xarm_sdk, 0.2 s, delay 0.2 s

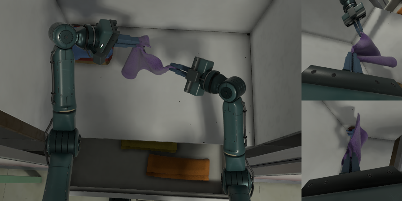R 598 -54 1037, 46 76 -45, -85 24 -47, 3. L 632 74 1135, 20 -85 -49, -28 43 -86, 4. Base. Camera 237 15 1916, 27 0 -96, 5 -100 1
right.set_servo_cartesian([598.5, -54.1, 1037.0, -134.0, 49.4, -67.6])
right.set_gripper_position(23)
left.set_servo_cartesian([632.2, 73.9, 1134.9, -120.0, -8.6, -161.7])
left.set_gripper_position(29)
base.move(0.0, 0.0, 0.0)

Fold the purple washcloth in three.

right.set_servo_cartesian([605.0, -74.9, 1070.7, -131.7, 33.6, -72.9])
right.set_gripper_position(21)
left.set_servo_cartesian([631.7, 74.7, 1127.4, -120.0, -8.4, -161.8])
left.set_gripper_position(19)
base.move(-0.2, 0.0, 0.0)
